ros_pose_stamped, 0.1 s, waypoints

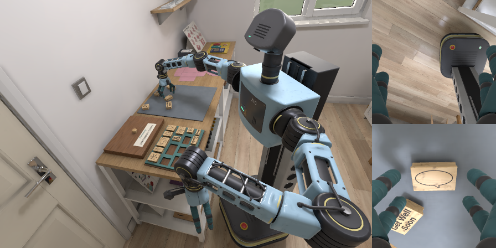R 417 -677 63, 0 0 -100, -89 -45 0, 73, tips 19 -44 131, 19 44 131, -19 44 131, -19 -44 131. L 431 286 181, 0 0 -100, 0 -100 0, 112, tips 19 66 131, 19 -66 131, -19 -66 131, -19 66 131. Base. Camera 464 582 777, -9 -77 -64, -97 22 -12
right_pose: {position: {x: 0.4168, y: -0.6766, z: 0.0629}, orientation: {x: -0.851, y: 0.526, z: 0.001, w: 0.000}}
right_gripper: {position: 0.0726}
right_thumb: {thumb_x: 0.0187, thumb_y: -0.0444, thumb_z: 0.1306}
right_index: {index_x: 0.0186, index_y: 0.0444, index_z: 0.1311}
right_middle: {middle_x: -0.0186, middle_y: 0.0445, middle_z: 0.1310}
right_ring: {ring_x: -0.0186, ring_y: -0.0437, ring_z: 0.1310}
left_pose: {position: {x: 0.4310, y: 0.2856, z: 0.1809}, orientation: {x: 1.000, y: 0.000, z: -0.001, w: 0.000}}
left_gripper: {position: 0.1117}
left_thumb: {thumb_x: 0.0186, thumb_y: 0.0661, thumb_z: 0.1310}
left_index: {index_x: 0.0186, index_y: -0.0661, index_z: 0.1310}
left_middle: {middle_x: -0.0186, middle_y: -0.0661, middle_z: 0.1310}
left_ring: {ring_x: -0.0186, ring_y: 0.0661, ring_z: 0.1310}
base: {forward: 0.0000, left: 0.0000, turn_left: 0.000}

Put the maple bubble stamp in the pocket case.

right_pose: {position: {x: 0.4169, y: -0.6766, z: 0.0511}, orientation: {x: -0.852, y: 0.524, z: 0.000, w: 0.001}}
right_gripper: {position: 0.0737}
right_thumb: {thumb_x: 0.0187, thumb_y: -0.0446, thumb_z: 0.1306}
right_index: {index_x: 0.0186, index_y: 0.0455, index_z: 0.1310}
right_middle: {middle_x: -0.0186, middle_y: 0.0453, middle_z: 0.1310}
right_ring: {ring_x: -0.0186, ring_y: -0.0449, ring_z: 0.1310}
left_pose: {position: {x: 0.4312, y: 0.2865, z: 0.1806}, orientation: {x: 1.000, y: 0.000, z: -0.001, w: 0.000}}
base: {forward: 0.0000, left: -0.0001, turn_left: 0.000}
